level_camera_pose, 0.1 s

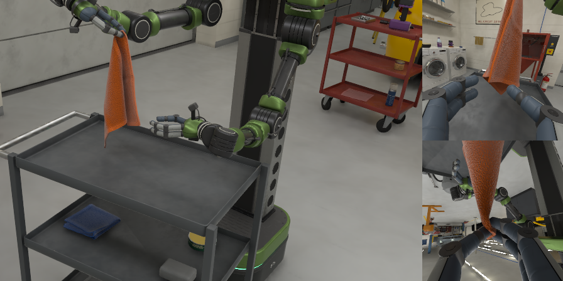R -251 379 1475, 85 53 6, -7 0 100, 0, tips 0 -8 145, 12 3 147, -12 4 148. L -114 634 1394, -98 4 22, 22 0 98, 44, tips 0 31 145, 12 -30 147, -12 -30 147. Camera 1637, 4 44 90, 100 -8 0
R437595619585553506493500600000t500500500i500500500m500500500 L472658599402504522522500598044t500500500i500500500m500500500

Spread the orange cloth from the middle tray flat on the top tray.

Rt500526484i500479488m500478487 L469659599403504523523500597043i500501500
